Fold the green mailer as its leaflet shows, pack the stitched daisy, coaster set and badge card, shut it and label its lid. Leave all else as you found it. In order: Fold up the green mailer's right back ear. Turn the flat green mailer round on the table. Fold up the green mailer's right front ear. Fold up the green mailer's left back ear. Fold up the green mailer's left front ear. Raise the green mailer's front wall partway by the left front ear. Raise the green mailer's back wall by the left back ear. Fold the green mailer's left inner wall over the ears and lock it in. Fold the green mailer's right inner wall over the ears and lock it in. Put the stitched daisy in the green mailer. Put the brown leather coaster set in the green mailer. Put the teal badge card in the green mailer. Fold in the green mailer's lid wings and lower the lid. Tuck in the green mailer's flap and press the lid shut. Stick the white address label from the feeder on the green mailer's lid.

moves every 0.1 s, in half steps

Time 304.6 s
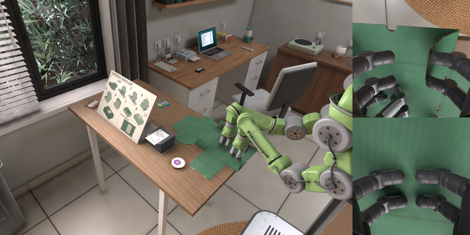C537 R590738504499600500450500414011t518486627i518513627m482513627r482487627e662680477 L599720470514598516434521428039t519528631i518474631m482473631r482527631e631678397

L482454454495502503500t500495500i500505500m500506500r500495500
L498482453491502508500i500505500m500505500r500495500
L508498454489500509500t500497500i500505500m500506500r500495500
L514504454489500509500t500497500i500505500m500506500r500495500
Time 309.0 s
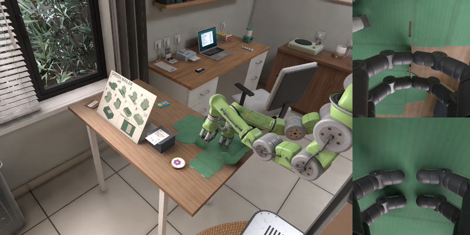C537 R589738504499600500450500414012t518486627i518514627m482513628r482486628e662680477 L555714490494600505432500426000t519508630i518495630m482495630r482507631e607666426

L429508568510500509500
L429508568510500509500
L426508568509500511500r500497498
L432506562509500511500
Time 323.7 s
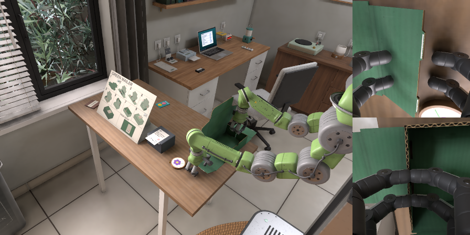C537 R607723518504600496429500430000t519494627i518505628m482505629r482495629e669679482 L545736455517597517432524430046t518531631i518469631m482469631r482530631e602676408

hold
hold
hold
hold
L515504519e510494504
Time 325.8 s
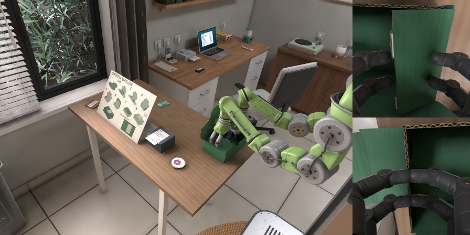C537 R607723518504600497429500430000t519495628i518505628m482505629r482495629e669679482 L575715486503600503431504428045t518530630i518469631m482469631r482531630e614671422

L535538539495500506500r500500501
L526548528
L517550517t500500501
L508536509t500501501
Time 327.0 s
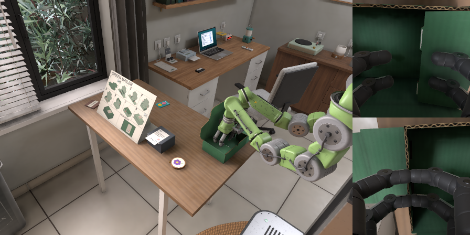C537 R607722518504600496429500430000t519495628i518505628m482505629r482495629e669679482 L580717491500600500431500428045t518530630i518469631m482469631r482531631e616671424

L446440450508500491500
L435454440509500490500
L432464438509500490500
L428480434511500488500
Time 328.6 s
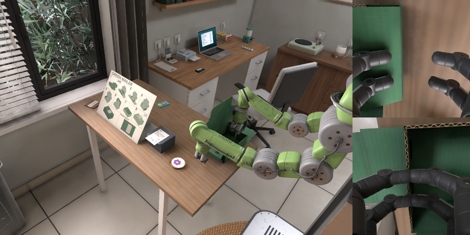C537 R607722518503600497429500430000t519495628i518505628m482505629r482495629e669679482 L559721470534588534439548437046t518531631i518469631m482470630r482531631e603673409

L555514556
L550510549499500501500
L544510544493500505500m500499501
L530514532485500514500
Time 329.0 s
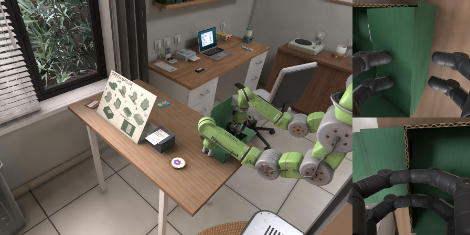C537 R607722518503600497429500430000t519495628i518505628m482505629r482495629e669679482 L569722480533588534439548437046t518531631i518469631m482469630r482531631e608676411

L518522519477500523500t500499500i500502500r500497500
L508526509473500527500t500496500i500505500r500495500
L502528504473500527500i500501500r500495500
L499530501476500524500t500499500r500499500
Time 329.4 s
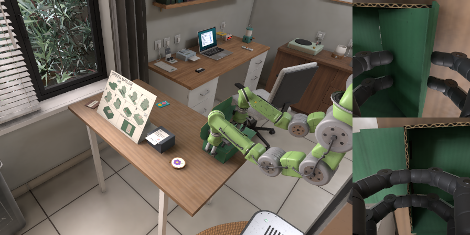C537 R607722518504600496429500430000t519495627i518505628m482505629r482495629e669679482 L571726482517597518433524430042t518529631i518471630m482468631r482528631e612675415

L497530500479500521500t500497499i500505499m500506498r500495498
L496528499481500518500i500507498
L494526498484500515500i500506499
L494524498487500512500t500499499
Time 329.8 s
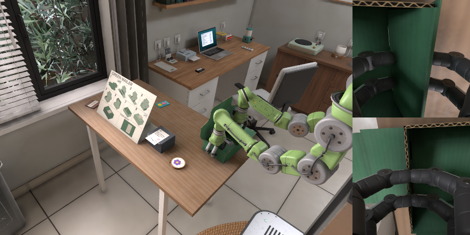C537 R607722518504600496429500430000t519495627i518505628m482505629r482495629e669679482 L570731481504600504431506428036t518526630i518474629m482474629r482524629e614675418

L494520498492500509500t500497499i500503500m500502499r500497499
L494512498496500504500i500504500m500502500r500497500
L494506498t500497500m500503500r500497500
Lt500498500i500504500r500497500
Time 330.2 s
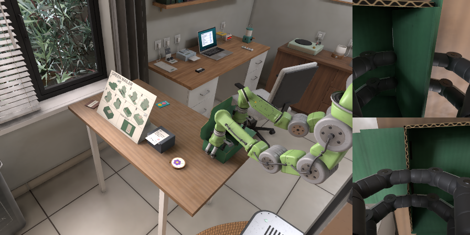C537 R607722518504600496429500430000t519495627i518505628m482505629r482495629e669679482 L569733480500600500431500428031t518523629i518476629m482475629r482521629e614676418

R504524498 Lt500498500i500505499m500503499
Lt500498500i500505499m500503499r500497500
Lt500497500i500506499m500504500r500497500
L499504501t500497499i500506498m500504499r500496499
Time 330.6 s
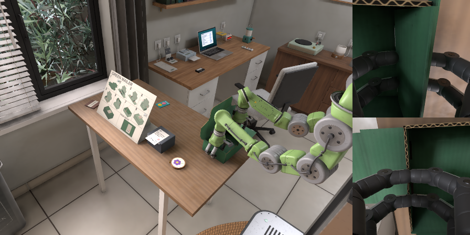C537 R607722518504600496429500430000t519495628i518505628m482505629r482495629e669679482 L569733480500600500431500428026t518520629i518478629m482478629r482519629e614676418

Lt500496499i500507498m500505499r500495498
L497502500t500496499i500508498m500506498r500493498
L496500499t500496499i500508497m500506498r500493497
L494498498t500496499i500508497m500506498r500493498
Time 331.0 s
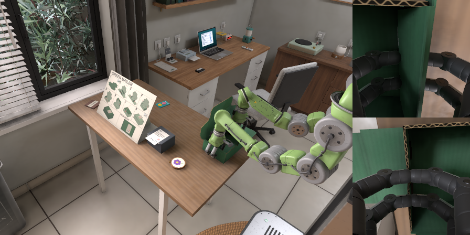C537 R607722518504600496429500430000t519495627i518505628m482505629r482495629e669679482 L569732480500600500431500428020t518517629i518481630m482481629r482516628e614676418

L493498496t500496499i500509496m500507498r500493498
L493500496i500510495m500508497r500493497
Lt500497499i500512494m500510496
L494502498m500511495r500494497
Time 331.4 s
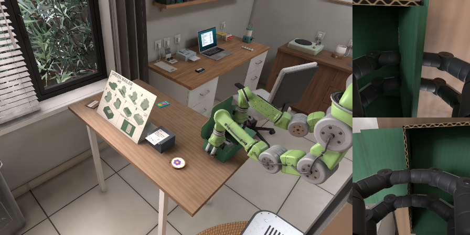C537 R607722518504600496429500430000t519495627i518505628m482505629r482495629e669679482 L568732479500600500431500428017t518514628i518481630m482481629r482514628e614675418

Lt500497499i500513493m500511494r500493497
Lt500497498m500511493r500492496
R504526498 Li500514492m500512493
Lm500513493r500491496
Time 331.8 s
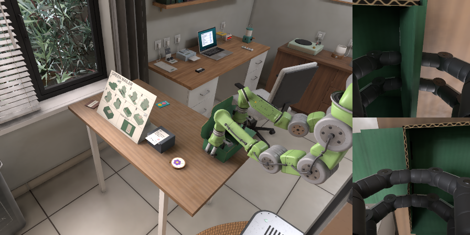C537 R607722518504600496429500430000t519495627i518505628m482505629r482495629e669679482 L568731479500600500431500428016t518513628i518482630m482482629r482513628e614675418

Lt500496498i500515491m500513492
Li500516490m500514491r500490495
L496500499m500515491
L496498499t500495498i500517489r500489495
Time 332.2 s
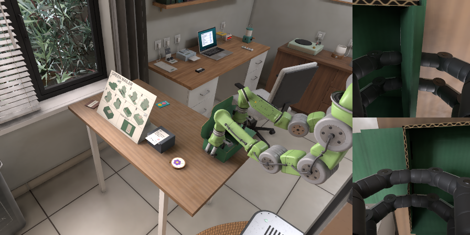C537 R607722518504600496429500430000t519495627i518505628m482505629r482495629e669679482 L568731479500600500431500428015t518513627i518483630m482482629r482513627e614675418

L496496499i500518489m500516490r500488494
Li500518488m500516490
Lt500494497i500519487m500517489r500487493
hold
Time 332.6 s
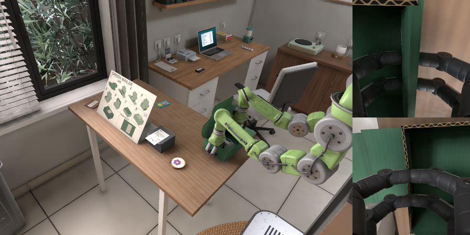C537 R607722518504600496429500430000t519495627i518505628m482505629r482495629e669679482 L568730479500600500431500428013t518513627i518483629m482483629r482513627e614675418

Li500520486m500518488r500486493
L494502500t500493497
Li500521485m500519487r500485492
Lm500519486
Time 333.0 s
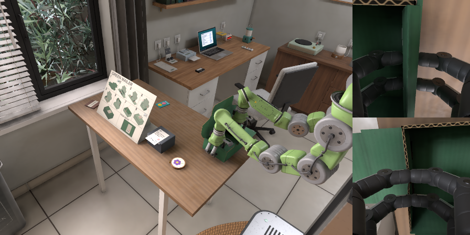C537 R607722518504600496429500430000t519495627i518505628m482505629r482495629e669679482 L568731479500600500431500428012t518512627i518484629m482484629r482512627e614675418

Lt500492497i500521484m500520486r500484492
Lt500492496i500522483m500520485r500484491
Rt500514492i500478485m500478483r500522484 L494504500t500496498i500512492m500511493r500491496
Rt500513493i500479486m500479485r500521485 L496508502t500501500i500500501m500500501r500499500
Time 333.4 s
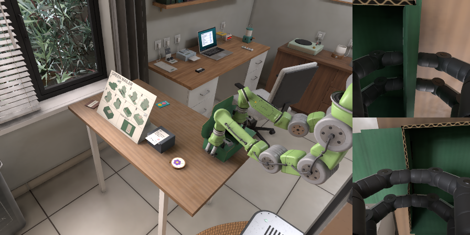C537 R607722518504600496429500430000t519495627i518505628m482505629r482495629e669679482 L568731479500600500431500428011t518512627i518484629m482484629r482512627e614675418

R504524498t500512494i500480487m500480486r500520486 L497506500505498507500i500499500m500499500r500501500
Ri500481488m500481487r500519487 L497498500512496516500t500502500i500499500m500499500r500501500
Rr500519488 L499492499519494524500
Rt500511495i500482489m500482488r500518488 L499490499522492527500
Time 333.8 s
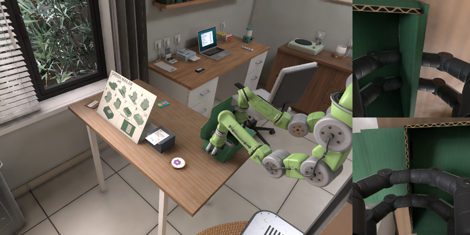C537 R607722518504600496429500430000t519495628i518505628m482505629r482495629e669679482 L568730479489599507433498426016t518514627i518482630m482482630r482513628e619678413

L499490499522490527500m500501499
L499490499522490527500
L501492499519492527500i500502499m500501499
Ri500482490r500517489 L501492499519492527500
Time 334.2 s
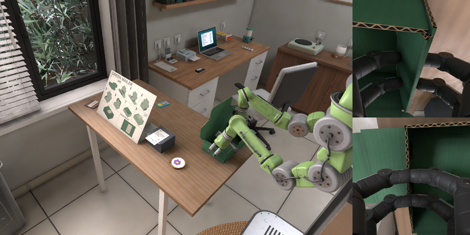C537 R607722518504600496429500430000t519494628i518505628m482505629r482495629e669679482 L567727479469593520438496421017t518514627i518482630m482482629r482513627e627683402

L500490500517492529500i500502499
Rm500483489 L501490499518492531500i500502498m500501500
L501490499518492531500m500502500
L501492499516494530500i500503498
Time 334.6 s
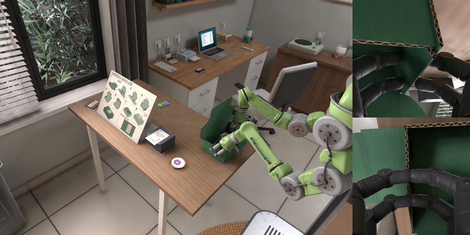C537 R607722518504600496429500430000t519494628i518505629m482505630r482495629e669679482 L567723479448581528444494417016t518514628i518482629m482483628r482513627e633686393

R504522498i500483490 L501492499516494530500
R504518498 L501492499516492530500t500499499
R504512498 L501496499511494523500t500502503i500498501m500503502r500499503
R504506498 L500500500505498512500i500498502
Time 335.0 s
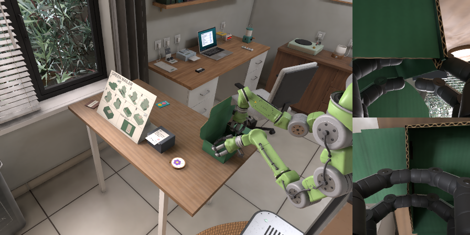C537 R607722518504600496429500430000t519495628i518505629m482505630r482495629e669679482 L567721478432565533450491414017t518515628i518482629m482485629r482513628e637688386

R504504498 Lm500503502r500498503
Li500499501m500504501r500496501
Ri500482488 L500514500m500505500r500495500
L500528500m500505499r500495499
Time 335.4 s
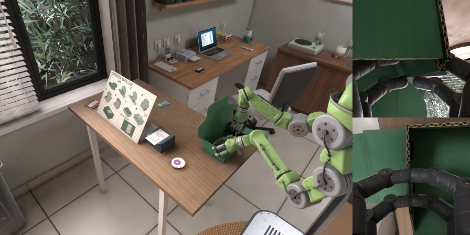C537 R608722518504600496429500430000t519495629i518505630m482505630r482495629e670679482 L567721479431564533450491414021t518516630i518479630m482489631r482509631e637688386

L501538499m500501500r500495500
L501544496t500495498i500507498m500506497r500493496
L500550494t500490495i500514494m500513493r500486492
R497510500 L501550493t500487493i500518490m500518489r500481488
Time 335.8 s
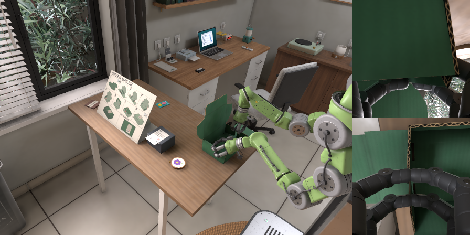C537 R608721518504600496429500430000t519495629i518505630m482505630r482495629e670678482 L566722479429561535450492414018t518515630i518482630m482490629r482510629e637688386

Lr500481490
hold
L502548491495498493500i500514492m500518491
hold
hold
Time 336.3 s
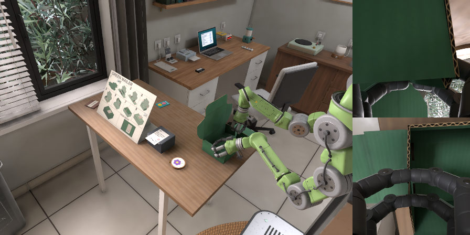C537 R608721518504600496429500430000t519495629i518505630m482505630r482495629e669679482 L566723479430561536449492414015t518515629i518484629m482490629r482510628e637688385

Rt499506496i500487492m500488492r500512493 L504552493
Rt500502499i500494497m500495497r500505497 L504556493
Rt500499500i500498499m500499499r500501499 L504558493
Rt500499500i500499499m500499499
Rt500499500r500501499
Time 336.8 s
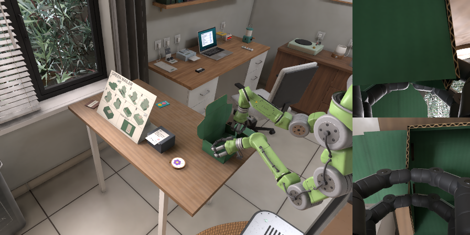C537 R608721518504600496429500430000t519493629i518506630m482506630r482494630e669679482 L566723479429561536449492414015t518515629i518484629m482490628r482510628e637688385

hold
L502554491
Rt500500501 L502542491
L504528493
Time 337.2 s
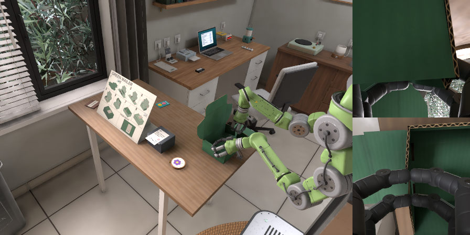C537 R608722518504600496429500430000t519493628i518506630m482506630r482493630e670679482 L566722479430562536449492414015t518515630i518484629m482490629r482510628e637688385

L504512493
Rt500504499i500492495m500492495r500508496 L502500494
Rt500509495i500485490m500485490r500514491 L501498496
Rt500510494i500483488m500483488r500517489 L501498499m500519489r500482489
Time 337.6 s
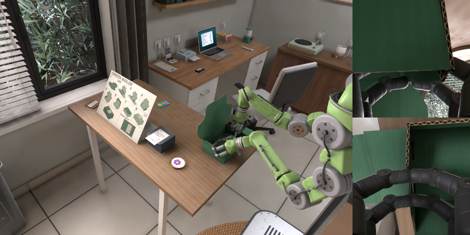C537 R608722518504600496429500430000t519494628i518505629m482506629r482495629e670679482 L567722479431564534450491414014t518514631i518484628m482489630r482509630e637688385

L500498500
Rt500510495 L500500500
Rm500483489
Ri500483489
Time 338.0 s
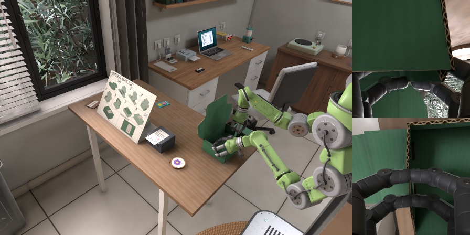C537 R608722518504600496429500430000t519494628i518505629m482505629r482495629e670679482 L567721479431564534450491414014t518514631i518485628m482489630r482508630e637688385

Rt500511495r500517490
hold
Rr500517489 Lt500492494i500510495m500515491r500486491
Rt500510494i500482488 Lt500497498i500504498m500506497r500495497
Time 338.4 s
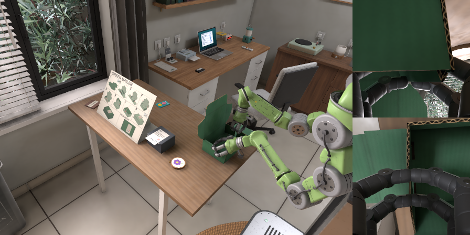C537 R608722518504600496429500430000t519495629i518505630m482505630r482495629e669678482 L567721479431564534450491414014t518514631i518484628m482489630r482508630e637688385

Lt500501500i500499500m500500501r500501500
Lt500501500m500499500
Lt500502499i500498500m500498500r500502500
Lt500502499i500498500m500497500r500503500
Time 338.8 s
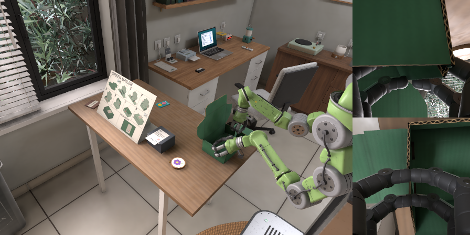C537 R607722518504600496429500430000t519495629i518505630m482505630r482495629e669678482 L567721478431564534450491414019t518517632i518482629m482488630r482509630e637688385

Lt500503499i500497500m500496500r500504500
hold
Li500498500
hold
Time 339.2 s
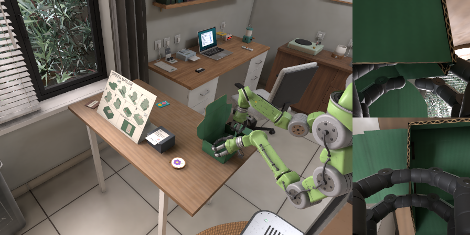C537 R608722518504600496429500430000t519495629i518505630m482505630r482495629e669678482 L567721479431564533450491414025t518519630i518479629m482485630r482513630e637688386

Lm500499500
hold
hold
L500500497510500495500i500501500
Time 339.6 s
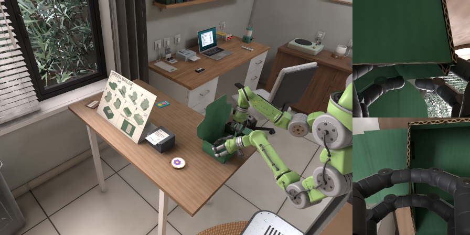C537 R608722518504600496429500430000t519495629i518505630m482505630r482495629e669678482 L567721479431564534450492414026t518520631i518478628m482484631r482513630e637688386

L498498496519500490500
L497496495522500487500
L498496496521500489500i500502500
L499496499514500493500i500503500
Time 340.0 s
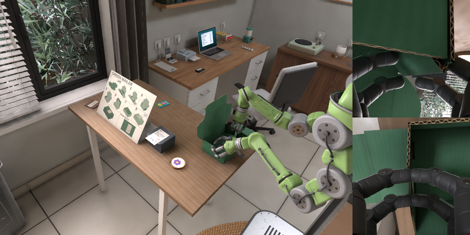C537 R608722518504600496429500430000t519495629i518505630m482505630r482495629e669679482 L567720478436564543450509414026t518520631i518477629m482484631r482513630e639688382

hold
hold
Lt500496500i500499501m500503500r500498500
L500506500t500494500m500505500r500496500
Lt500499500r500496500
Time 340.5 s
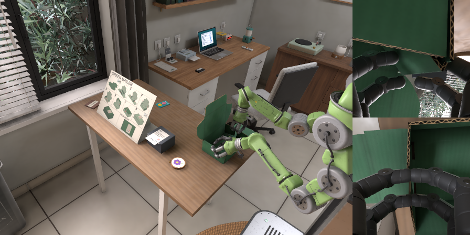C537 R608722518504600496429500430000t519495629i518505630m482505630r482495629e669678482 L567720478437564544450510414024t518517631i518477630m482486631r482512630e639688381

Li500499501m500505500r500495500
Lm500505500r500495500
L500504500m500505500
Lm500505500r500496500
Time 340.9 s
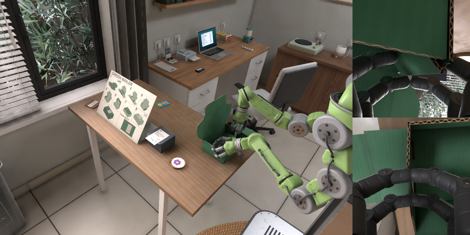C537 R608722518504600496429500430000t519495629i518505630m482505630r482495629e669679482 L567720478437564544450510414026t518518631i518476630m482492631r482506630e639688381

Lt500497499i500503499m500503498r500498499
Lt500493496i500510496m500508494r500492494
Lt500489495i500516493m500513491r500487491
Lt500489494i500516492m500514490r500485490
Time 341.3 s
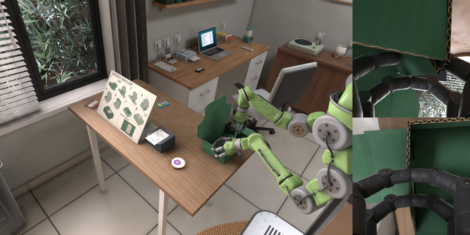C537 R607722518504600496429500430000t519495629i518505630m482505630r482495629e669679482 L566720478437564544450510414016t518514629i518482628m482493630r482505629e639688381

Lt500490495i500513495m500516490r500484490
L501502501t500489494i500513494m500517489r500483489
hold
Lt500488494i500513494m500518489r500482489
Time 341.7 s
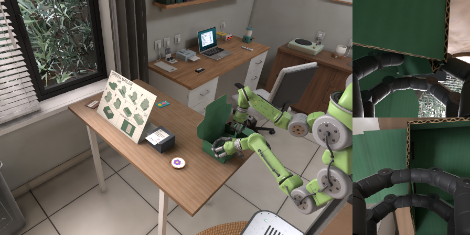C537 R607722518504600496429500430000t519495629i518505630m482505630r482495629e669678482 L566720478437564544450510414013t518513629i518484628m482494630r482504629e639688381

hold
Li500514493
hold
hold
L501518501496500502500
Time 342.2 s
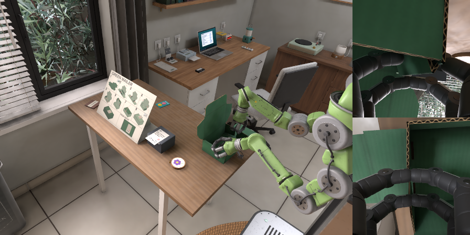C537 R607722518504600496429500430000t519495629i518505630m482505630r482495629e669678482 L566720478437564544450510414013t518512630i518484629m482494630r482504630e639688381

L503532503492500503500
L503546503488500505500
L504556501486498507500
L504558501487498502500
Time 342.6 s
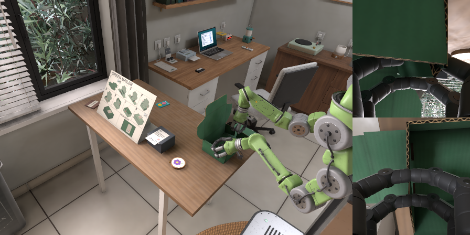C537 R608721518504600497429500430000t519495629i518505630m482505630r482495629e669678482 L566721478433562541450503414011t518512629i518485627m482494630r482504629e638688383

hold
hold
hold
Rt499508495i500485490m500485490r500514491 L503558497485498502500
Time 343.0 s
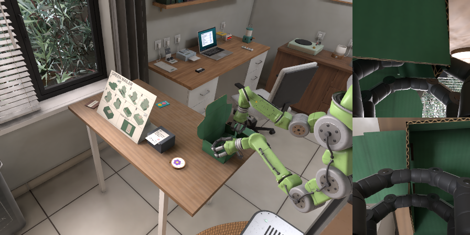C537 R608721518504600497429500430000t519495629i518505630m482505630r482495629e669678482 L566721479433562541449502414011t518512629i518485626m482495629r482505629e638688383

Rt500504498i500491495m500491495r500508495 L503558497475498507500
Rt500499500i500497499m500498499r500502499 L503558497471498509500
Rt500498500i500499499m500499499r500501499 L503558497472498507500
Rr500501499 L501558496480500504500
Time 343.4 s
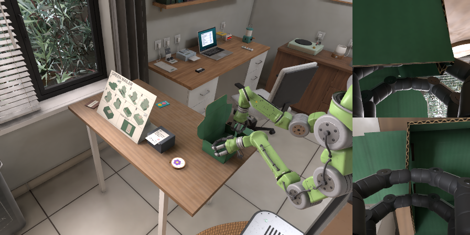C537 R608721518504600496429500430000t519493628i518506630m482506630r482494630e669678482 L566721479428561532451487414011t518512629i518485626m482496628r482507628e636688387

Rt500501500i500496497m500496497r500504497 L500558494487500499500
Rt500505498i500489493m500489493r500510493
Rt500509495i500484489m500484488r500515489
Rt500506496i500488491m500488491r500512492
